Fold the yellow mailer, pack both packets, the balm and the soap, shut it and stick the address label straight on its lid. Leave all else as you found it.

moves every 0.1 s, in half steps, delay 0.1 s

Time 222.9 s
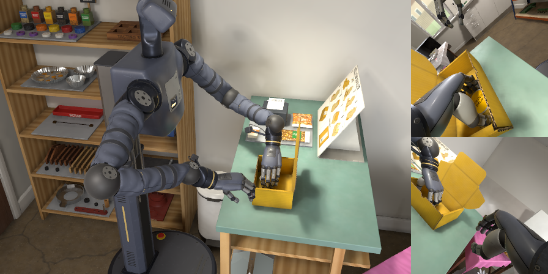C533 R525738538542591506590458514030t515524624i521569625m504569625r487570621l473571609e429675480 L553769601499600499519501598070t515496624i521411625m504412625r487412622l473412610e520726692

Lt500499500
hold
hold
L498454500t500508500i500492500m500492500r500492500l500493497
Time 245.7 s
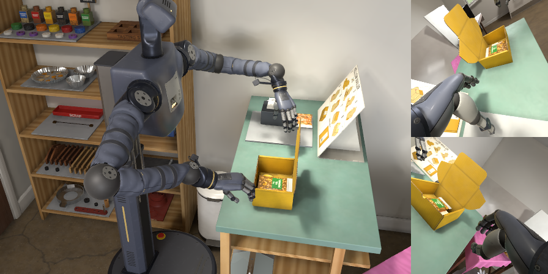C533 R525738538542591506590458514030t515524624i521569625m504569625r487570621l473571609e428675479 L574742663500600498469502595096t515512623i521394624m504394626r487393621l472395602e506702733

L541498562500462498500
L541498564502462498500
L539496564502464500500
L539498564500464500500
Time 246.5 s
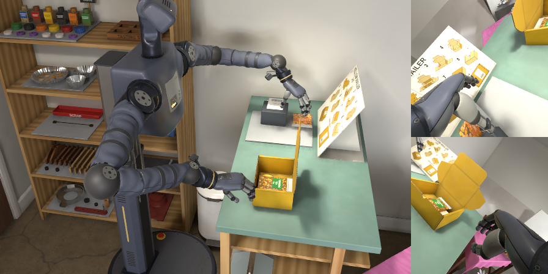C533 R525738538542591506590458514030t515524624i521569625m504569625r487570621l473571609e428675479 L593741692501600498421502561096t515512623i521394624m504394626r487393621l472395602e502694739

L539498562500464498500
L541498562500464498500
L541498562502462500500
L537502560502464500500
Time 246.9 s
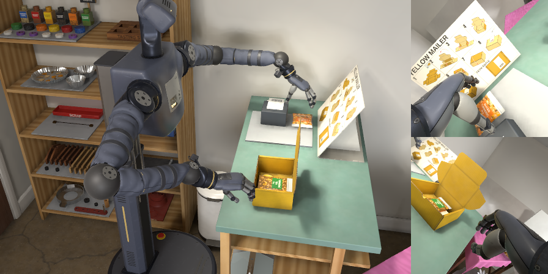C533 R525738538542591506590458514030t515524624i521569625m504569625r487570621l473571609e428675479 L602740706501600499407502537096t515512623i521394624m504394626r487393621l472395602e503694739

L530526547500472500500
L521548531500482500500
L509540514502492500500
hold
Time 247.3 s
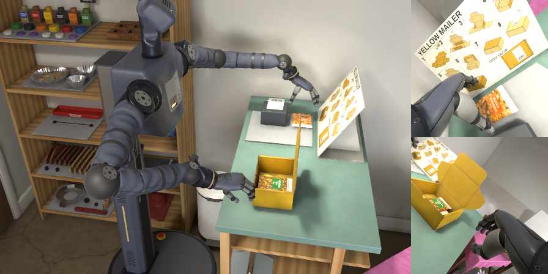C533 R525738538541591506590458514030t515524624i521569625m504569625r487570621l473571609e428675479 L608747715501600499402501519096t515512623i521394624m504394626r487393621l472395602e506697736

hold
L498500498
L500504500
L504522496
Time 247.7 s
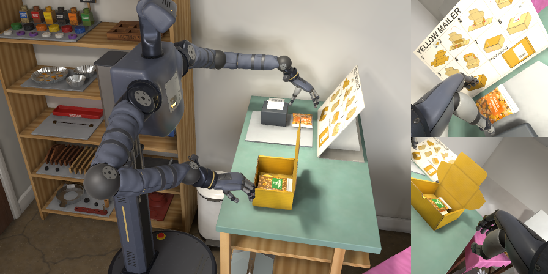C533 R525738538542591506590458514030t515524624i521569625m504569625r487570621l473571609e428675479 L608748715501600500402501519096t515512623i521394624m504394626r487393621l472395602e506698736

L506542492500502498500
L504552494
L502554498
L500552500
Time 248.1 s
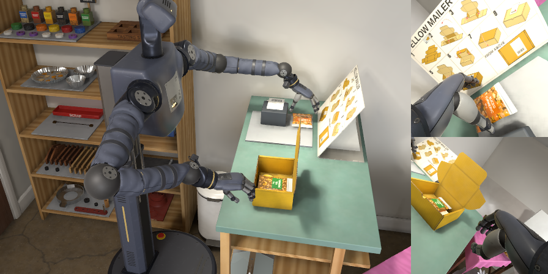C533 R525738538541591506590458514030t515524624i521569625m504569625r487570621l473571609e428675479 L609757714502600500402502520096t515512623i521394624m504394626r487393621l472395602e506702733

L500552500
L500546500
L500536500
L498520500
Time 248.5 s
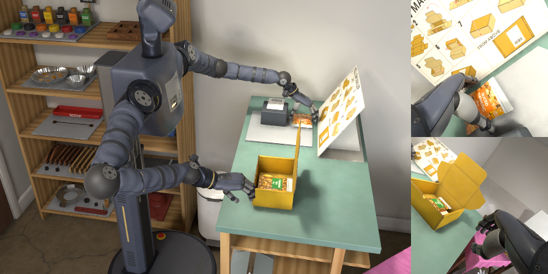C533 R525738538541591506590458514030t515524624i521569625m504569625r487570621l473571609e428675479 L609767714502600500402502520096t515512623i521394624m504394626r487393621l472395602e507707730

L500506500
L500500500
hold
Lt500496501i500508501m500504500r500505500l500503502
Lt500488501i500509501m500512499r500513500l500509505
